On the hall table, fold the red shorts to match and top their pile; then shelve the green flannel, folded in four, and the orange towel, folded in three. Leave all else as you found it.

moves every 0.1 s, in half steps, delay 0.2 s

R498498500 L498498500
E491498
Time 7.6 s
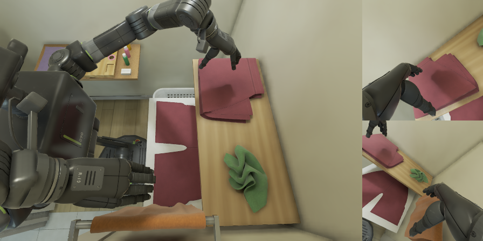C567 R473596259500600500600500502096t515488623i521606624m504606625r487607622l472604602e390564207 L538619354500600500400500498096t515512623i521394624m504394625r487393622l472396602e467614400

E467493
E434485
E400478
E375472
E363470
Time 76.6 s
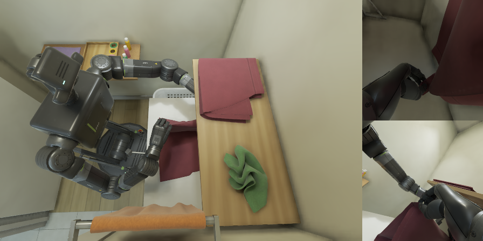C567 R484694327522555581520417552000t519550620i522560626m504551623r487551622l472552609e416738256 L585721340564573526462500592000t517453621i523438626m504439625r488445622l472443609e489686403

R494522452505522489500 L500502478500498502500
R493528444497528490500 L500504474
R493534440495530490500 L499506472
R494540436495530490500 L501508470
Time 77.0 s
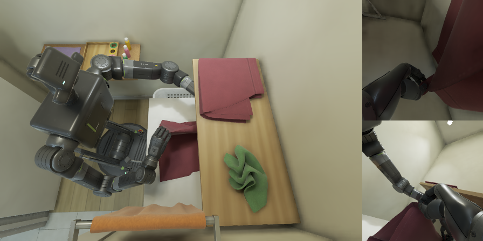C567 R484698319534547582518412543000t519550620i522560626m504551623r487551622l472552609e406742257 L585722337562574527461499592000t517453621i523438626m504439625r488445622l472443609e490686400

R494544436495532488500 L501510470498498500500
R494546438495532488500 L501512470
R495548442493530491500 L501514472
R495546446488524497500 L502514476500498502500
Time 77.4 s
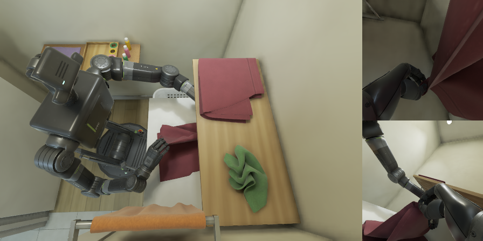C567 R484706305554546571521412542000t519550620i522560626m504551623r487551622l472552609e391744256 L586724331562574527460500592000t517453621i523438626m504439625r488445622l472443609e490686394

R497546448482518504500 L502516476
R498544452479516508500i498475489 L502516474
R498544456479514508500 L502516478500498500500
R497526472484508505500 L501510488
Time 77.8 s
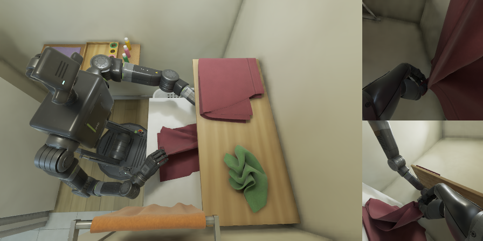C567 R484717292565553555528417547000t519550620i522560626m504552623r487551622l472552609e378744256 L586728325560575527460499591000t517453621i523438626m504439625r488445622l472443609e490687385

R497510488492504503500
L500498502498500500500
L500498504
hold
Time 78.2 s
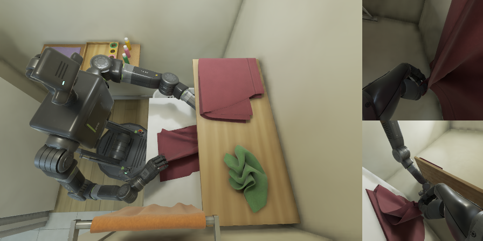C567 R484722288565558548533421552000t519551620i521560626m504552623r487551622l472552609e376743253 L586730323560575528459499591000t517453621i523438626m504439625r488445622l472443609e490687382

R496496502
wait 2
R498500500498500500500 L500498500
R498506496496502502500 L500502498
R497512492494504503500e496500502 L500504496
